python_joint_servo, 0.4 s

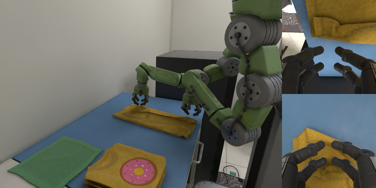R joints -23 13 40 53 115 122 -43, 621 -78 58, 25 -30 -92, -92 -36 -13, 11, tips 18 -15 144, 18 12 143, -18 12 143, -18 -12 143. L joints -42 -22 23 120 155 127 2, 289 -87 54, -2 -45 -89, 100 -4 0, 20, tips 18 19 146, 18 -18 146, -18 -18 146, -18 18 146. Torso joints 693. Base. Camera 182 823 488, 40 -85 -35, -90 -43 -1
right.servo_j([-0.406, 0.228, 0.704, 0.931, 2.012, 2.122, -0.751])
right.gripper.move(0.011)
right.move_thumb(0.018, -0.015, 0.144)
right.move_index(0.018, 0.012, 0.143)
right.move_middle(-0.018, 0.012, 0.143)
right.move_ring(-0.018, -0.012, 0.143)
left.servo_j([-0.727, -0.377, 0.395, 2.093, 2.706, 2.220, 0.026])
left.gripper.move(0.020)
left.move_thumb(0.018, 0.019, 0.146)
left.move_index(0.018, -0.018, 0.146)
left.move_middle(-0.018, -0.018, 0.146)
left.move_ring(-0.018, 0.018, 0.146)
torso.move(0.693)
base.move(0.000, 0.000, 0.000)

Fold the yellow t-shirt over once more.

right.servo_j([-0.373, 0.322, 0.650, 0.820, 1.998, 2.190, -0.693])
right.gripper.move(0.020)
right.move_thumb(0.018, -0.018, 0.147)
right.move_index(0.018, 0.019, 0.147)
right.move_middle(-0.018, 0.018, 0.147)
right.move_ring(-0.018, -0.018, 0.146)
left.servo_j([-0.775, -0.355, 0.385, 2.053, 2.661, 2.207, 0.058])
left.gripper.move(0.019)
left.move_thumb(0.018, 0.018, 0.146)
left.move_index(0.018, -0.018, 0.147)
left.move_middle(-0.018, -0.018, 0.147)
